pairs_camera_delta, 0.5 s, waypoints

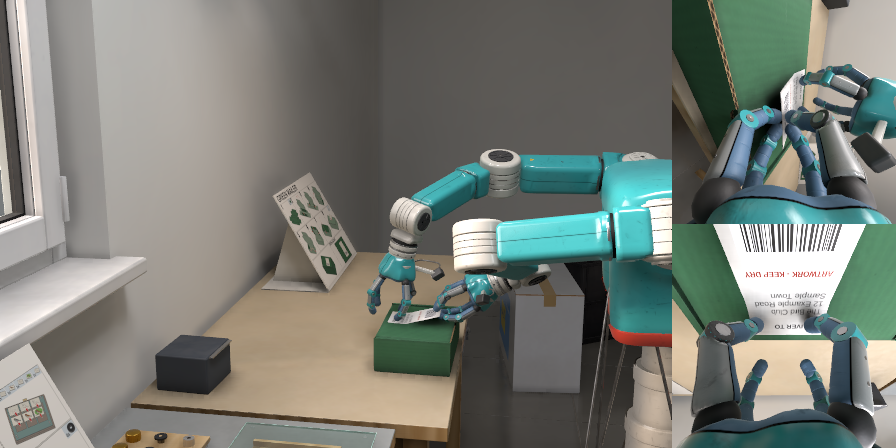R 114 185 1827, -21 94 26, -83 -4 -56, 62, tips 0 -37 123, 37 0 123, 0 38 123, -38 0 123. L 227 186 1799, -84 46 28, -50 -48 -72, 7, tips 0 11 123, 12 0 123, 0 -10 122, -11 0 123. Base. Camera 1410, -1 -98 -21

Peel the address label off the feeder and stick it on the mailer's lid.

R: position x=+0 y=+7 z=+1 rotation rx=-0.1 ry=+0.0 rz=+0.2 grip=+1 thumb thumb_x=+0 thumb_y=+0 thumb_z=+0 index index_x=+3 index_y=+0 index_z=+1 middle middle_x=+0 middle_y=+0 middle_z=+0 ring ring_x=+0 ring_y=+0 ring_z=+0 | L: position x=+1 y=-1 z=+1 rotation rx=+0.1 ry=+0.1 rz=-0.1 grip=+19 thumb thumb_x=+0 thumb_y=+5 thumb_z=+0 index index_x=+5 index_y=+0 index_z=+0 middle middle_x=+0 middle_y=-13 middle_z=+1 ring ring_x=-5 ring_y=+0 ring_z=+0 | base forward=-1 left=+0 turn_left=+0.0
